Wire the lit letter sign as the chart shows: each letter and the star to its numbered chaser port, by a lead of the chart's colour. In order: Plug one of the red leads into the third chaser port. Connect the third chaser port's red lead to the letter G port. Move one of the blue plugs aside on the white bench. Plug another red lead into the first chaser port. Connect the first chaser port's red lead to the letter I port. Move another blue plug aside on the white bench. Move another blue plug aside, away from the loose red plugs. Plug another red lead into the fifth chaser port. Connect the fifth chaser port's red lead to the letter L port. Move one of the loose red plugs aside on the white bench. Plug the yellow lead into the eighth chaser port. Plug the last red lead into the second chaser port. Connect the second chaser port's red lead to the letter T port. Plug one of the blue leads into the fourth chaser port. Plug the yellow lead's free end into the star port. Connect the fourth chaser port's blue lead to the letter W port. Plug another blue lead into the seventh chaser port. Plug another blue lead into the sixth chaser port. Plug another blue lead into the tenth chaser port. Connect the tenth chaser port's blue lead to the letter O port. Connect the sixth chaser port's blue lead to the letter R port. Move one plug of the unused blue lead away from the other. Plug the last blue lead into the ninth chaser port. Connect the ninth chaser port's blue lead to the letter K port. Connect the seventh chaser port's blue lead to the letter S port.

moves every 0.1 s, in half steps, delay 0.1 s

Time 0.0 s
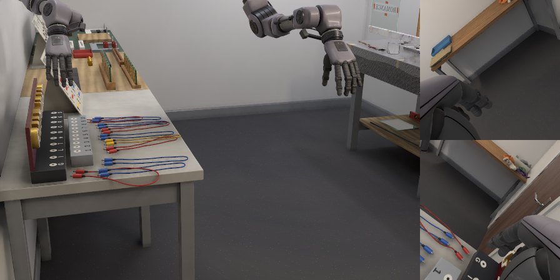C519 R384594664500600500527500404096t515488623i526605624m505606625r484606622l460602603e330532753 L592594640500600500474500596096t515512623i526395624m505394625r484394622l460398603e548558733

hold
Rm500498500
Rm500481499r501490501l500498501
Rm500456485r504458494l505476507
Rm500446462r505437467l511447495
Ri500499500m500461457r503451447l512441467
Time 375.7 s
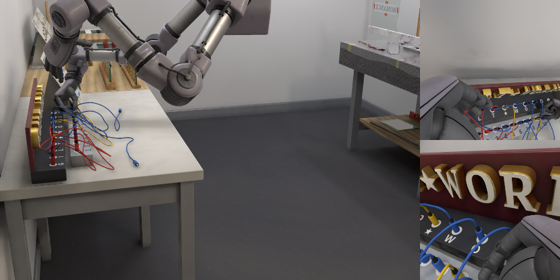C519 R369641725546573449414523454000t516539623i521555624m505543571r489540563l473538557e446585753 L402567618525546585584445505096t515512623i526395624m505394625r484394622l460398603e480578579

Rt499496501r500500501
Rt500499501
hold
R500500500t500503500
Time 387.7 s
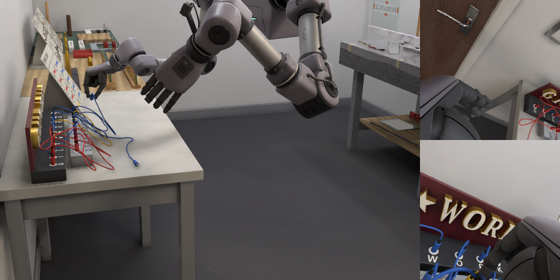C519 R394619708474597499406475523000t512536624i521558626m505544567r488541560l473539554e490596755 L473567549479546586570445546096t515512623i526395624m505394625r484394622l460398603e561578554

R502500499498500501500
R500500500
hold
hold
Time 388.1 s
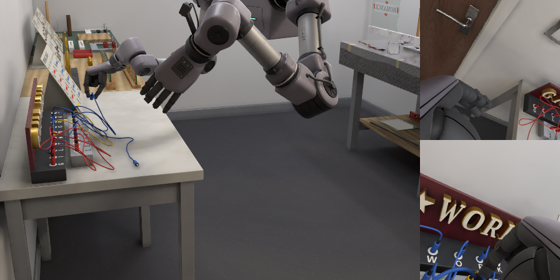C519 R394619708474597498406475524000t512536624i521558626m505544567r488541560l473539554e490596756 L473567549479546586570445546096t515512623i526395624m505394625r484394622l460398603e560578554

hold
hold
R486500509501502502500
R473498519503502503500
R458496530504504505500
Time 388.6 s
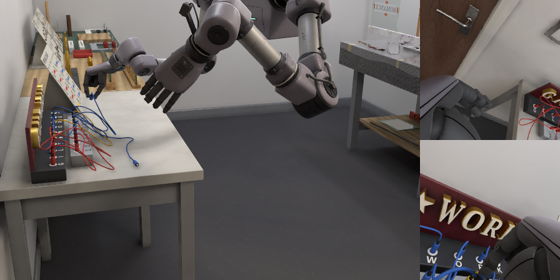C519 R393619709473596498406475524000t512536624i521558626m505544567r488541560l473539554e490595756 L473567549479546586570445546096t515512623i526395624m505394625r484394622l460398603e560578554

R448496538502506506500
R434498548500510506500
R424500555498512507500
R420502559493514505500
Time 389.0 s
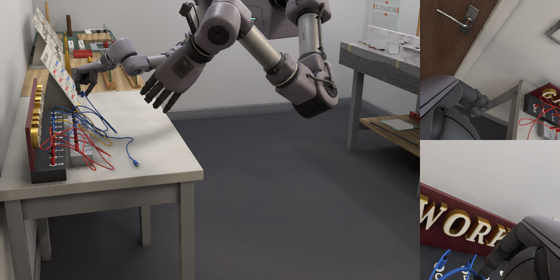C519 R382618716470595501408471528000t512536624i521558626m505544567r488541560l473539554e480588764 L473567549479546586570445546096t515512623i526395624m505394625r484394622l460398603e560578554

R418508562486516503500
R422514561477520502500
R425524562470524500500t501506499i500494498
R435534554461526499500t501507498i500493497m500500499r500501499l500500499
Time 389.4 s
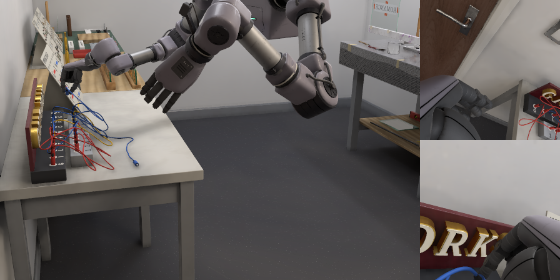C519 R365620729468595496413472541000t512536624i521558626m505544567r488541560l473539554e469579769 L473567549479546586570445546096t515512623i526395624m505394625r484394622l460398603e560578554

R449540542454526498500t501508498i499492497m500500498
R464546528450526497500r500501498l500501498
R475548518452526498500m500500498
R482548509454524498500t503507498
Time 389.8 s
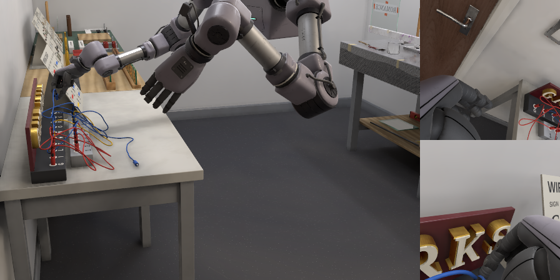C519 R353628737467590472422490562000t511537624i521557625m505544566r488542558l473539553e464577768 L473567549479546586570445546096t515512623i526395624m505394625r484394622l460398603e560578554

R489544504459522498500
R493534505465518498500
R497532503471516498500t503506498i500494498
R497524503478512499500t503504499i500496499m500500501r500500501l500500501
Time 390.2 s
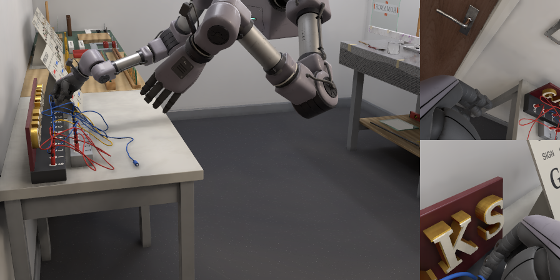C519 R350635738463581454432510572000t511537624i521557625m505544565r488542558l472540552e463580765 L473567549479546586570445546096t515512623i526395624m505394625r484394622l460398603e560578554

R498518501483510500500t502504499m500500502r500499502
R500510500l500499502
R500504500497502499500m500500502
hold
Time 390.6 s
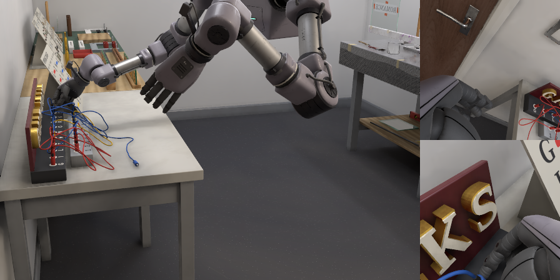C519 R350640738459573445438522575000t512536624i521558626m505544566r488541559l473539554e464582763 L473567549479546586570445546096t515512623i526395624m505394625r484394622l460398603e560578554

hold
R500508504490500502500
R500514506480498503500t502506499i500494498
R500512506484498502500i500493498m500500499l500500499
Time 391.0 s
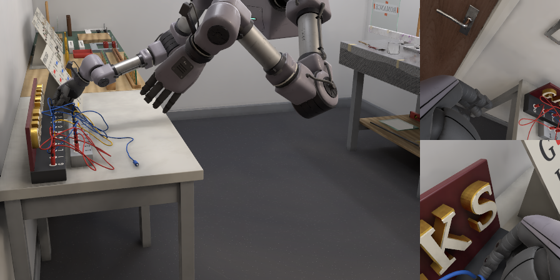C519 R349640738459571443438524575000t512536624i521558626m505544567r488541559l473539554e463582763 L473567549479546586570445546096t515512623i526395624m505394625r484394622l460398603e560578554

R501508504i500494498
R499506498498500501500t502506498
R499510498r500500499
R500510500
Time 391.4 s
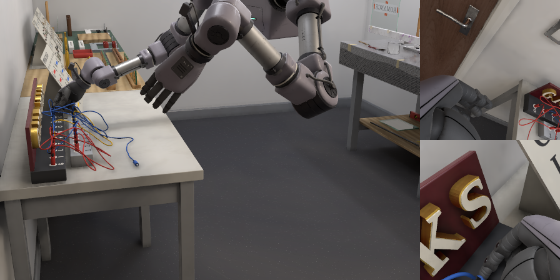C519 R349642739459567438437529572000t512536624i521557626m505544567r488541559l473539554e464582763 L473567549479546586570445546096t515512623i526395624m505394625r484394622l460398603e560578554

R503510501
R505510502t501508498i499494498m500500499r500501500l500501499
R505512502t501510497i499492497m500500498r500501499
R504508500t501511497i499491497m500501498r500501498l500501498
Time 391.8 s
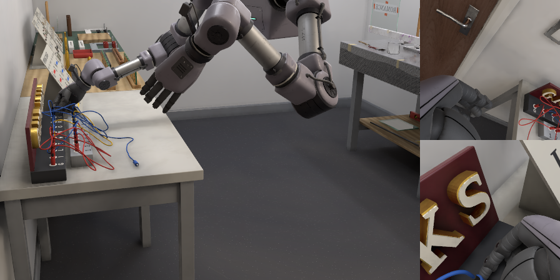C519 R349644739459566438437529572000t513536624i521557626m505544566r488541559l473539553e464583762 L473567549479546586570445546096t515512623i526395624m505394625r484394622l460398603e560578554

Rt503508498i499492497m500501498
R499500498t503501500i500498499
Rt503502500i500497499
Rt502493502i501506502m500497509r500498509l501498508
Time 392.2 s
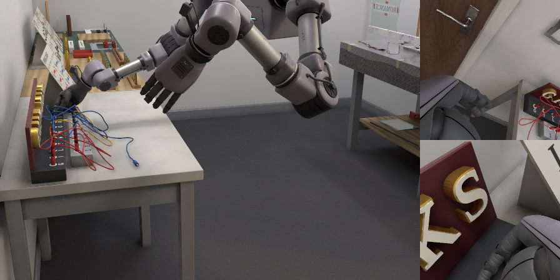C519 R350645739459566438437529572000t513542623i521551624m505545564r488542557l472540551e464583762 L473567549479546586570445546096t515512623i526395624m505394625r484394622l460398603e560578554

R501500502t501490502i501509502
Rt501488501i501512501m500499508r500498507
R505496509t500492500m500501503r500500502
R509490514r500500501
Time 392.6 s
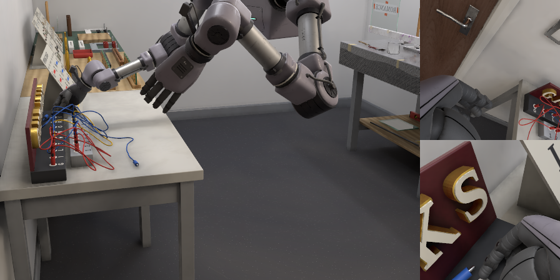C519 R350645739459566438437529572003t515533625i522560625m505542573r489540565l473538559e464583762 L473567549479546586570445546096t515512623i526395624m505394625r484394622l460398603e560578554

R509492512m500501501
hold
hold
hold
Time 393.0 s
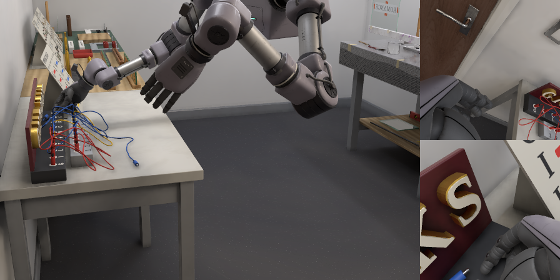C519 R352644741459566438437529572010t515529624i522564625m505543574r489540566l473538559e465581765 L473567549479546586570445546096t515512623i526395624m505394625r484394622l460398603e560578554

hold
R495498493508510499500t500498500i500502500
R493494486516520496500t500494500i501505500
R488492479518526498500t500491500i501508500
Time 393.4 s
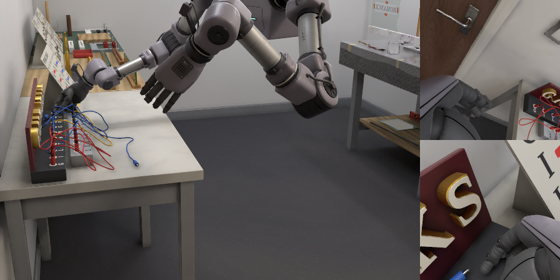C519 R351644741458568440439528575011t515529624i522565625m505544575r489540566l473538559e465582764 L473567549479546586570445546096t515512623i526395624m505394625r484394622l460398603e560578554

R486492480520528497500
R484494478520528497500
R480494475518526498500
R478504476515520499500
